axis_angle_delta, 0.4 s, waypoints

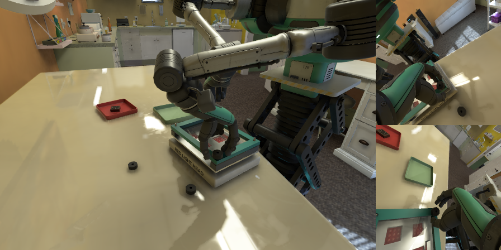R 358 -99 99, 0 1 -100, -52 -85 0, 36, tips 15 21 124, 23 73 125, 6 72 125, -10 40 66, -21 39 59. L 496 89 98, 0 1 -100, 99 -17 0, 36, tips 15 -21 125, 24 -72 125, 6 -72 125, -10 -40 66, -22 -39 60. Base. Camera 780 372 380, -51 -72 -47, -82 58 1

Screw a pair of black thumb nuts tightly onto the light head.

right position: 0.1 -0.1 0.0; rotation: 0.00 -0.01 1.00 48.4; gripper: 3.6; thumb: 0.0 0.0 0.0; index: 0.0 -0.1 0.0; middle: 0.0 0.0 0.0; ring: 0.0 0.0 -0.1; little: 0.0 0.0 0.0
left position: -0.1 0.1 0.0; rotation: 0.01 0.00 1.00 28.9; gripper: 3.6; thumb: 0.0 0.0 0.0; index: 0.0 0.0 0.0; middle: 0.0 0.0 0.0; little: 0.0 0.0 0.0
base: 0.0 0.0 0.0
